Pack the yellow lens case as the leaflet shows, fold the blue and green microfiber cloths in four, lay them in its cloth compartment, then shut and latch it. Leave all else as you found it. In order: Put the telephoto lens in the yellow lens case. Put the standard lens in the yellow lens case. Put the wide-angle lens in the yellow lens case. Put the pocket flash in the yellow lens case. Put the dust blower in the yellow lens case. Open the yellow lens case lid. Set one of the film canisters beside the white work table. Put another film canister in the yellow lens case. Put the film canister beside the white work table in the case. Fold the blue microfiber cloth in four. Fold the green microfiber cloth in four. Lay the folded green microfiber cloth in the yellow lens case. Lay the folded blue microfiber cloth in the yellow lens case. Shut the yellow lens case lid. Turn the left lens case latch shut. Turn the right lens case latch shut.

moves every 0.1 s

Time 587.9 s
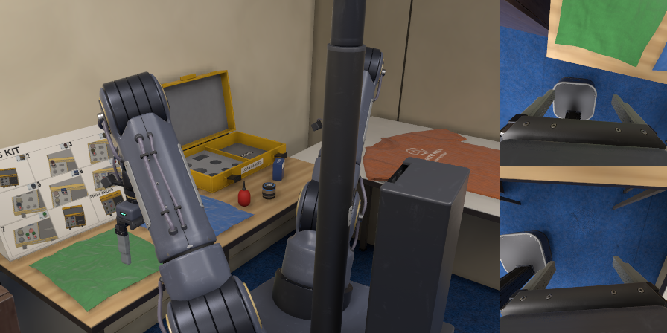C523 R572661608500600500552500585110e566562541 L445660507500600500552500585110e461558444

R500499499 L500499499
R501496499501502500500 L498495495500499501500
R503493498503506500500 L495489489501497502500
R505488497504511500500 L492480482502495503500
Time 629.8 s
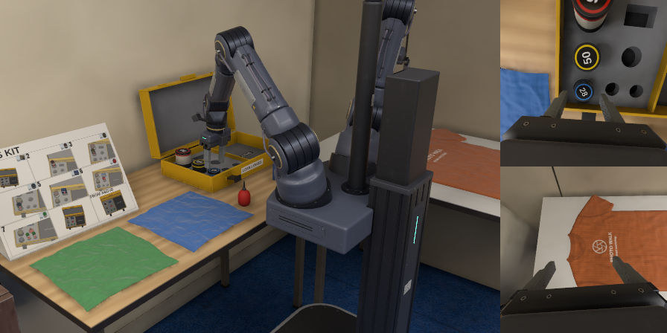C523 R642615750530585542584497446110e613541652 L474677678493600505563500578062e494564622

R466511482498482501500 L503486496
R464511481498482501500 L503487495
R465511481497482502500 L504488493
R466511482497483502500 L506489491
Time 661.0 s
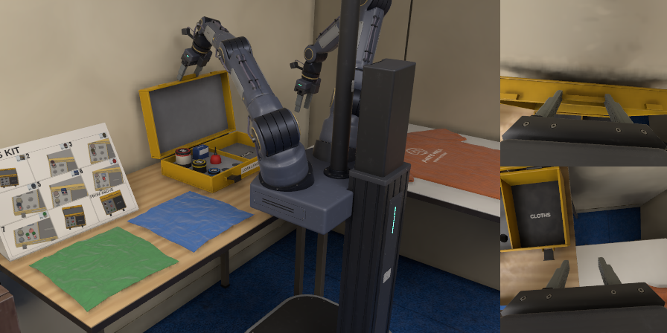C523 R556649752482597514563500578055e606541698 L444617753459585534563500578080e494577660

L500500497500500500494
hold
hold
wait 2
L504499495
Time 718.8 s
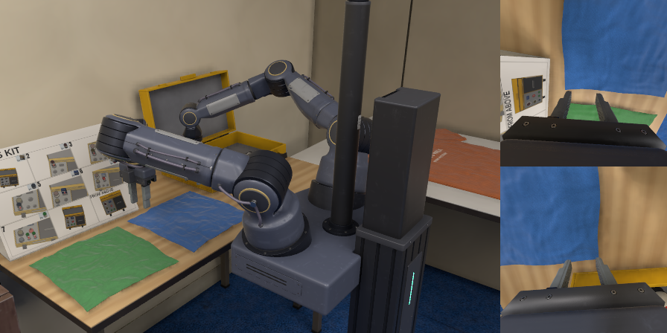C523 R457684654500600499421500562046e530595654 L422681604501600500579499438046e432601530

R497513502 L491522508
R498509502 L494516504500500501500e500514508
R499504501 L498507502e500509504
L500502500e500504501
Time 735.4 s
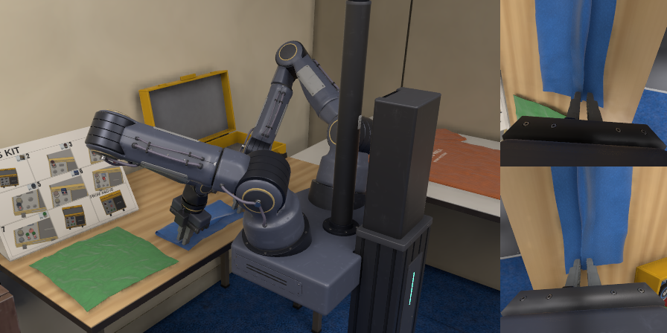C523 R495695624474594521426467558011e539580652 L458695576474594521574533442011e431594515

R506499495 L506500495498500498500
hold
hold
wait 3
R501501500
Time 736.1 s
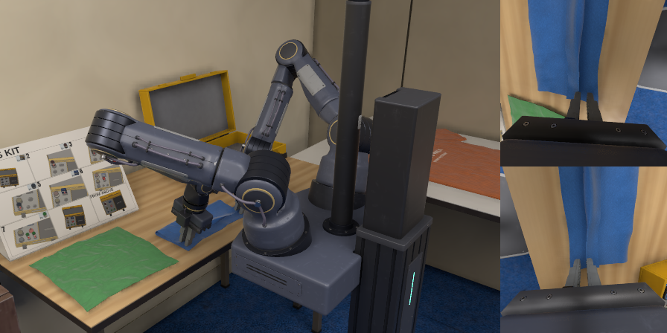C523 R496695622476595520425469559011e539579652 L459695574476595519575531441011e432593516

L501499500
hold
hold
hold
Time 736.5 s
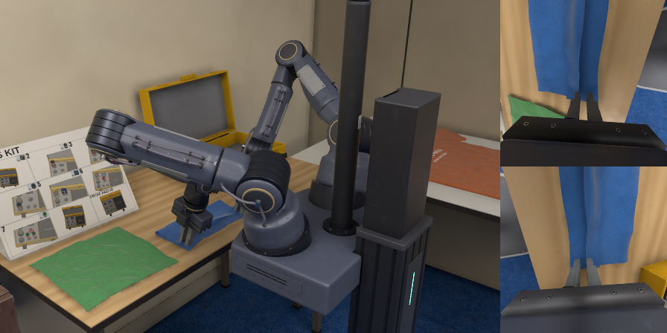C523 R497695622476595520425469559011e539579652 L459695575476595519575531441011e432593516

R501495501498500497504 L500495500498500497504
R500491502495500494512 L499491502495500494512
R496488505493500492500 L497488506494500492500
R491488508493500491518 L493488509493500491516
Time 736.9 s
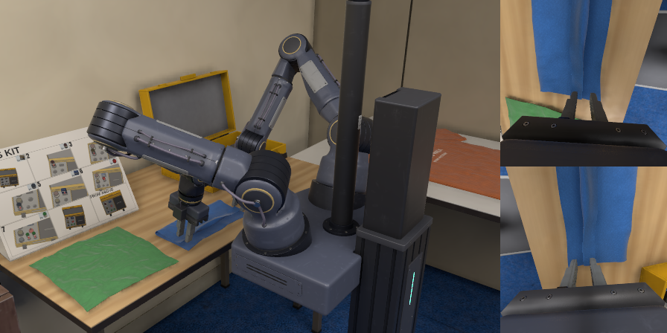C523 R495691624485598513423480560030e541574650 L458691576484598512577520440029e433589515

R486492511494500492500 L488492513494500492500
R483497513495500494507 L484497515495500493507e497508503
R482500514495500495500 L482501515496500494500
R481500515496500495508 L481501515496500495508
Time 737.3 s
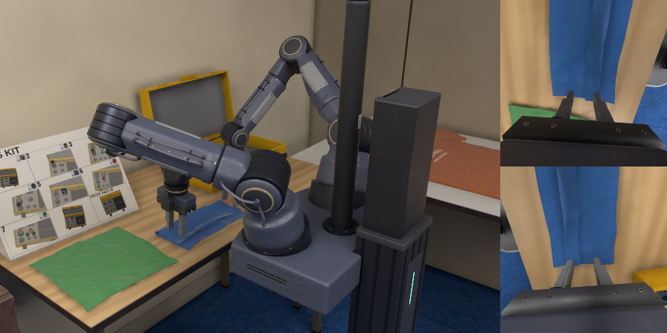C523 R488690630494600505422492562044e541576652 L451690583494600505579508439044e433590516

R482501514496500495500 L481501514496500496500
R484503513496500495500 L482501514496500496500
R488506510497500496500 L487505510498500497500
R493509506 L493510506499500498500
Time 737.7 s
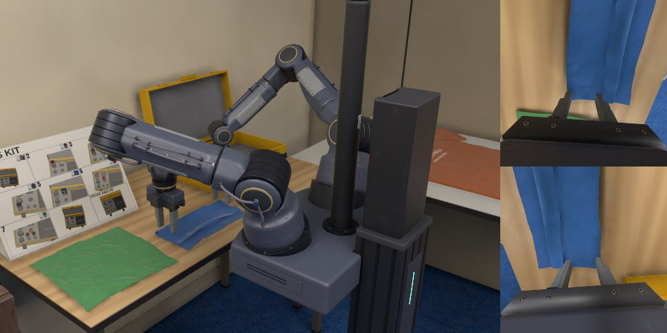C523 R482692635500600500421500562045e539583654 L444692588500600500579500438045e432594520

R498511501 L497512501
R500511500 L500511500
R501509500 L501508500
R500506500 L501506500e498509500
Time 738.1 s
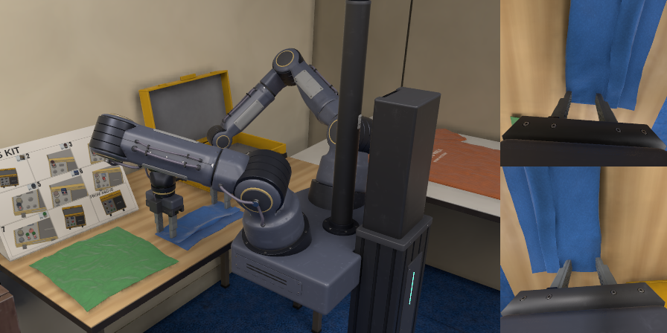C523 R481697636500600500421500562045e537586655 L444697588500600500579500438045e431598522

Le499506501
hold
R501501499
hold
R501501499500500500492 L500501499500500500492
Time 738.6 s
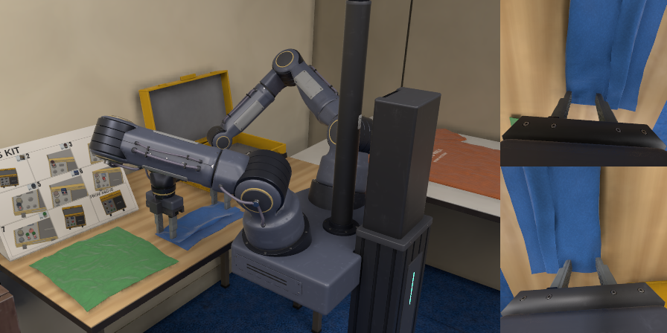C523 R481697636500600500421500562045e537586655 L444697588500600500579500438045e431599522

hold
hold
hold
L501501499
hold
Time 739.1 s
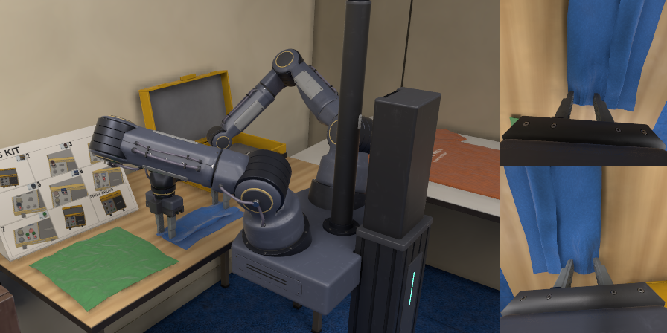C523 R481697635500600500422500562037e537586655 L444697588500600500579500438037e431599522

R501501499500500500492 L501501499500500500492
hold
hold
hold
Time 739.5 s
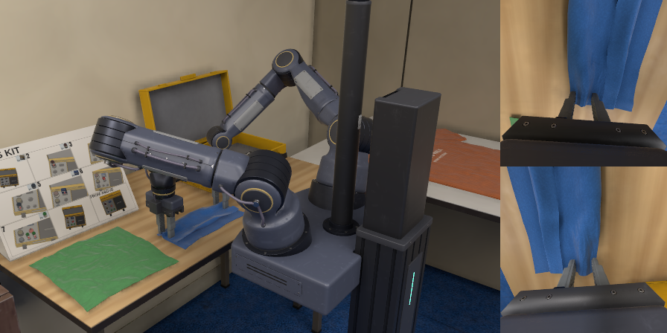C523 R481697635501600500422500562030e536586655 L444697588500600500579500438029e431599522

R501501500500500501493 L501501499500500500493
hold
hold
hold
R501501500500500500493 L501501499500500500493
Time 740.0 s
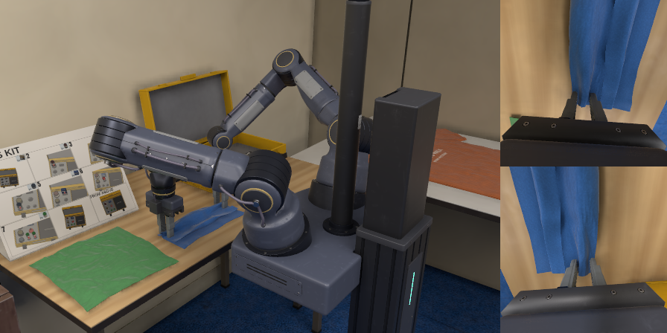C523 R481697635500600500422500562023e537586655 L444697588500600500579500438022e431599522

hold
hold
hold
R501501499500500500494 L501501499500500500494
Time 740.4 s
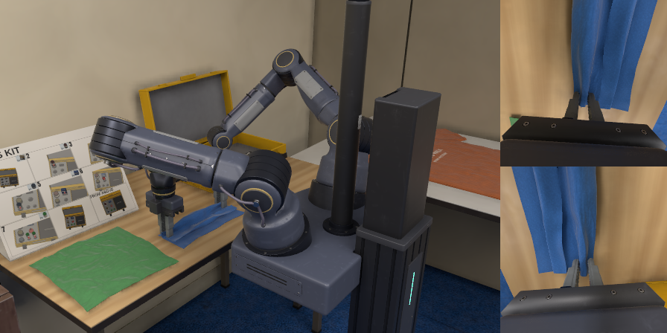C523 R481697635500600500422500562016e537586655 L444697588500600500579500438016e431599522

hold
R501501499500500500495 L501501499500500500496
hold
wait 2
R502501499500499500496 L501501499500500500496
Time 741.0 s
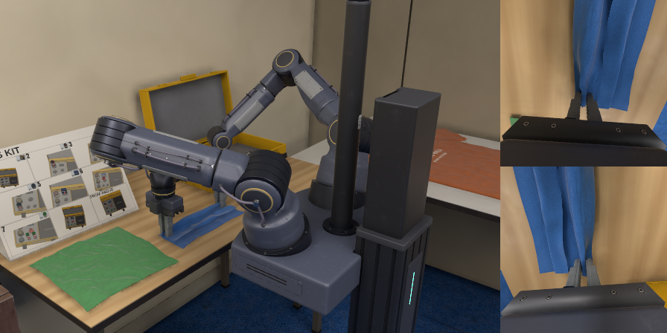C523 R481697635500600500422500562010e537586655 L444697588500600500579500438010e431599522

hold
L501500499
R502500500
hold
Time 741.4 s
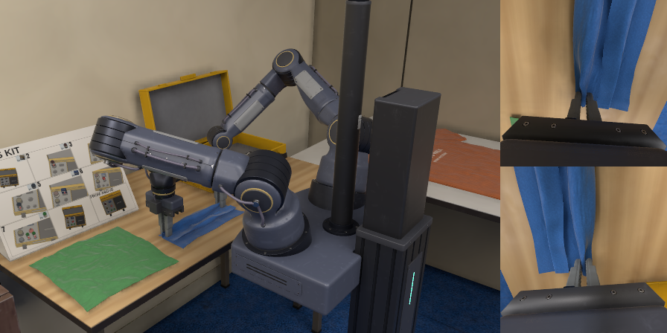C523 R481697635499600500421500561004e537586655 L443697588500600500579500438010e431599522

hold
hold
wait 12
L501500499500500500510
L501499499500500500505
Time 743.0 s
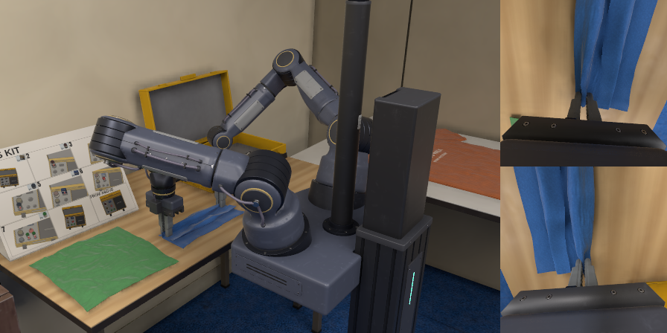C523 R481697635500600500421500561004e537586655 L444697588500600500579500438010e431598522

hold
L500499499499500500500
L500499500496500496500
L501498500493500491500
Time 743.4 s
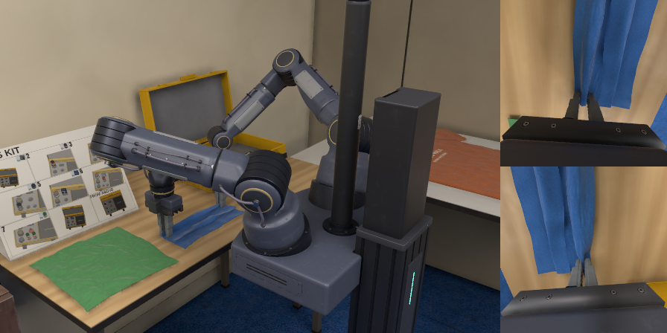C523 R481697635500600500421500561004e537586655 L444697588504600496579495438015e431599522

L501498500492500489500
L501498500492500489500
L501498500494500493500
hold
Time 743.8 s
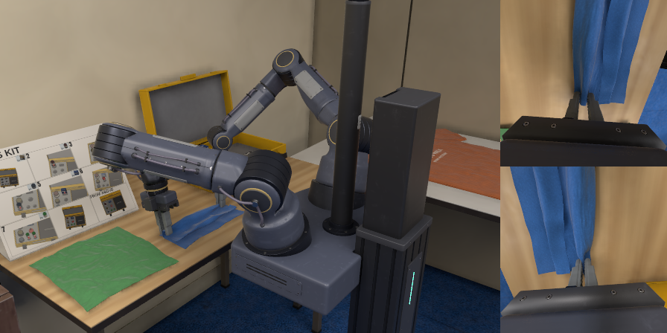C523 R481697635500600500421500561004e537586655 L444696588517598487577479440015e431603526

hold
L500500499500500501493
L500500499500500501493
L501500499501500500493
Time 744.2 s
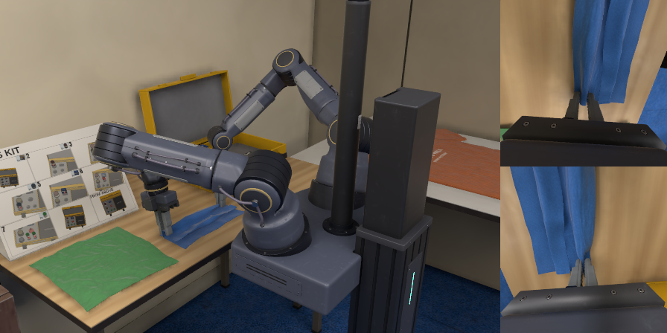C523 R481697635500600500421500561004e537586655 L444696588516598486577479440015e431603526

hold
L500499500500500500500
L500499500500500500495
L501500500500500500495
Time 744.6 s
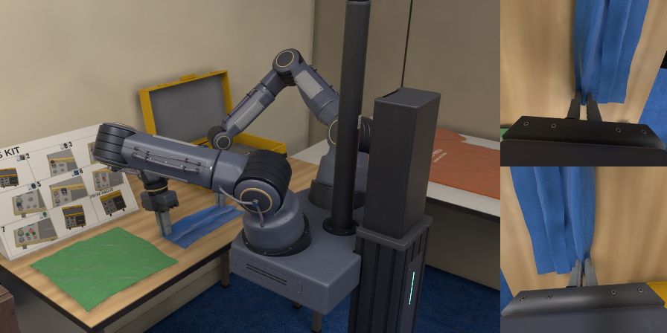C523 R481697635500600500421500561004e537586655 L444696588516598487577479440010e431603526

L501500499500500500495
hold
hold
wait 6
L500500500503500505500
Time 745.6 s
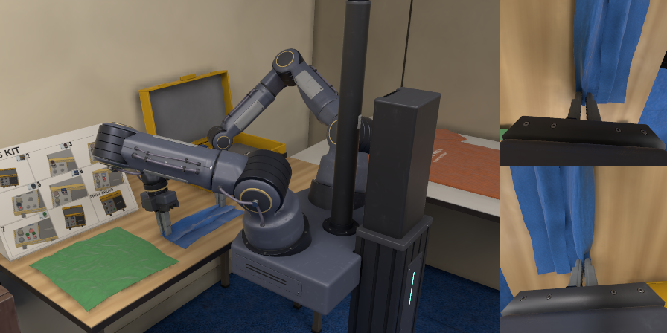C523 R481697635500600500421500561004e537586655 L444696588516598487577479440009e431604526

L500501500507500510500e500492492
L501502499509500512500
L501502499509500510510
L501501499505500506507
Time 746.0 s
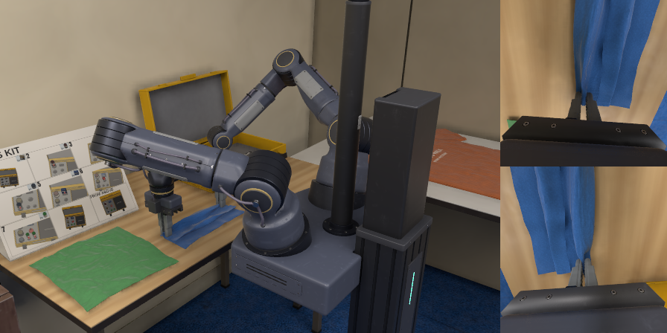C523 R481697635500600500421500561004e537586655 L443697588502600498578497438009e431599522

hold
hold
L501501500500500500500
hold
L501501499500500500507
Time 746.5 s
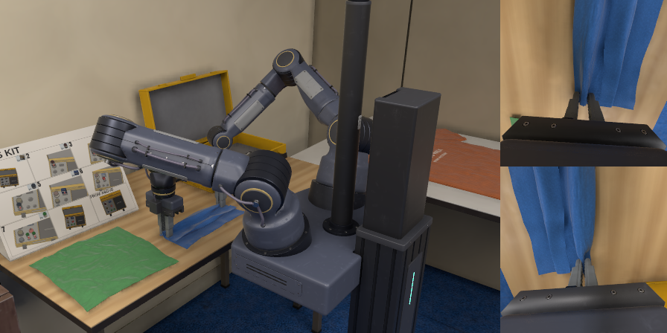C523 R481697635500600500421500561004e537586655 L443697588500600500579500438016e431598522

hold
hold
hold
L501501499500500500507
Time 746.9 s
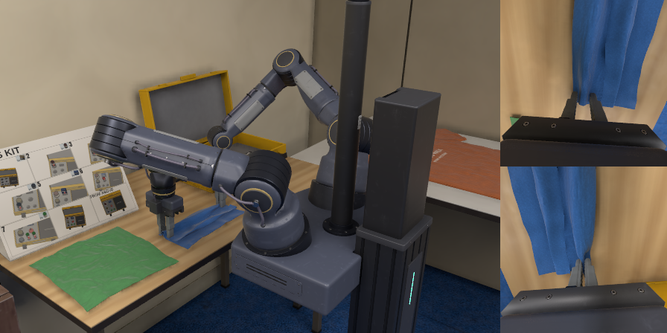C523 R481697635500600500421500561004e537586655 L443697588500600500579500438023e431598522

hold
L501501499500500500507
hold
L501501499500500499508
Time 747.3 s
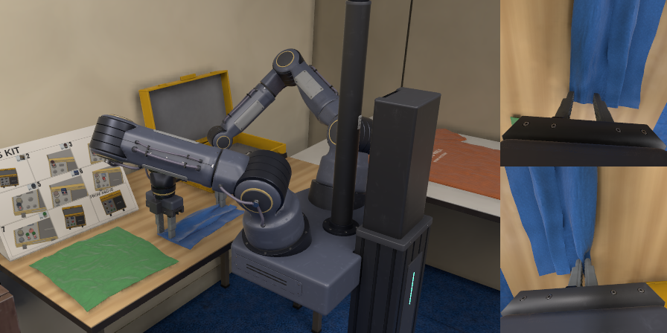C523 R481697635500600500421500561004e537586655 L443697588499600500579501438036e431598522

hold
hold
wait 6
L502501499500500500492
hold
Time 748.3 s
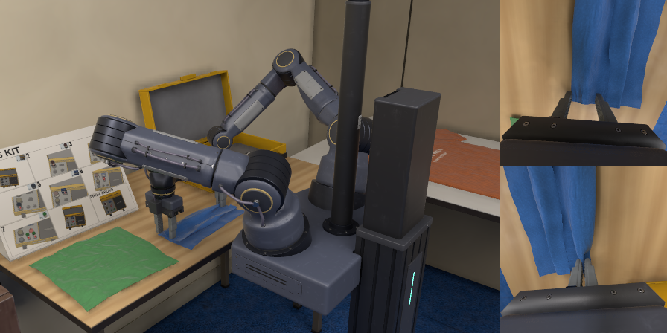C523 R481697635500600500421500561004e537586655 L443697588500600500579500438044e431598522

hold
L501501499
hold
hold
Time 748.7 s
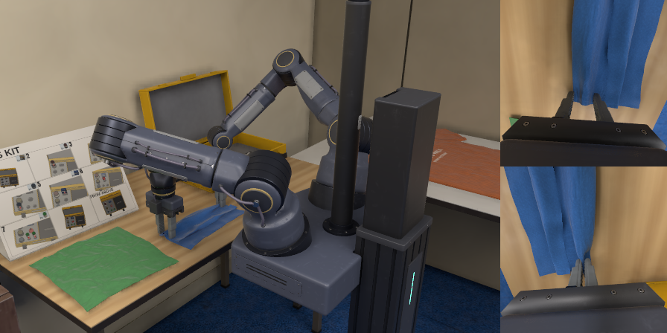C523 R481697635500600500421500561004e537586655 L444697588500600500579500438036e431598522

L500501499500500500493
hold
hold
hold
L501501500499500501493
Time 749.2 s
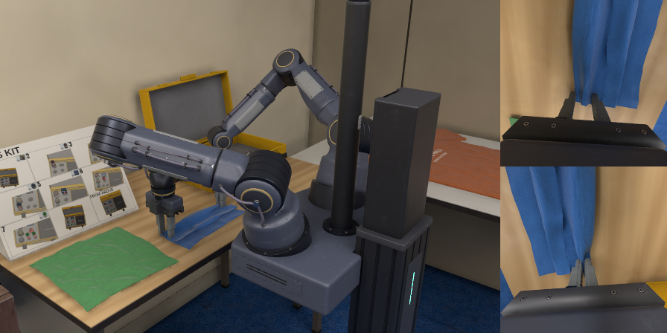C523 R481697635500600500421500561004e537586655 L444697588500600500579500438023e431598522

hold
L501501500500500500500
hold
hold
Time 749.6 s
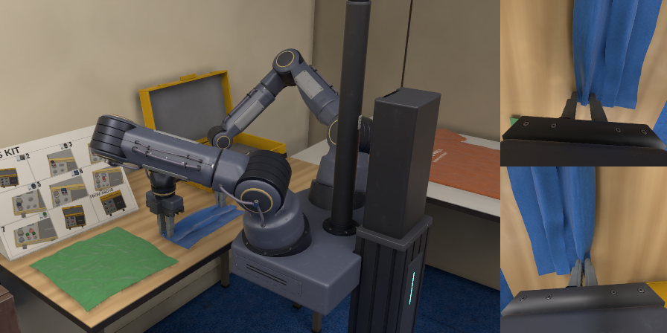C523 R481697635500600500421500561004e537586655 L444697588500600500578500438023e431598522

L501501499500500500494
hold
hold
L500501499500500500492
